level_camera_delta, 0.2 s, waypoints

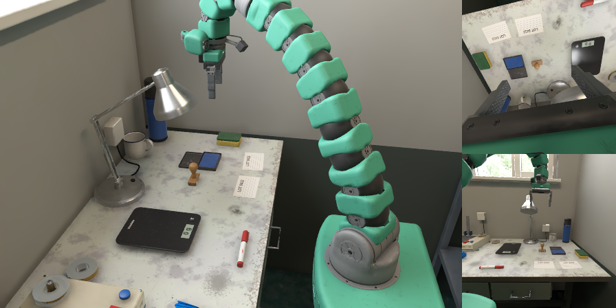R -47 464 1173, 0 100 0, -14 0 -99, 110. Camera 840, 0 51 86, 100 0 0

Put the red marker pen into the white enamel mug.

R510510465500484500500
